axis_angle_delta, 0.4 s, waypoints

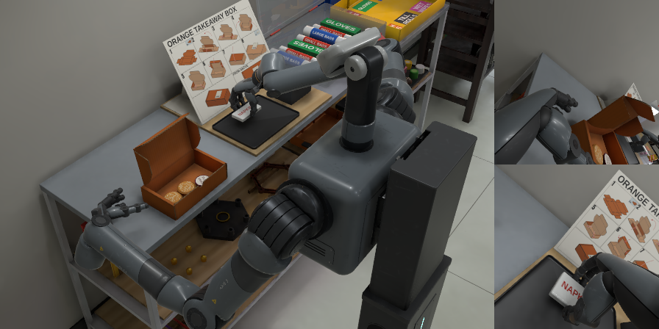R 660 -384 866, 0 -1 -100, 100 2 0, 46, tips 17 15 123, 26 77 124, 6 77 125, -15 77 121. L 624 157 882, -11 -99 -11, -96 8 26, 96, tips 17 12 122, 29 -105 124, 6 -106 125, -18 -106 121. Base. Camera -379 865 2002, 49 -59 -65, -78 -62 -2

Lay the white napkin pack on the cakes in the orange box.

right position: 0.1 0.0 3.4; rotation: -0.02 0.41 0.91 0.1; gripper: 3.1; thumb: 0.0 0.7 -0.1; index: 0.0 -0.3 0.0; middle: 0.0 -0.2 -0.1; ring: 0.0 -0.2 -0.1
left rotation: 0.00 -0.98 -0.18 0.1; thumb: 0.0 0.0 0.0; index: 0.0 0.0 0.0; middle: 0.0 0.0 0.0; ring: 0.0 0.0 0.0
base: 0.0 0.0 0.0
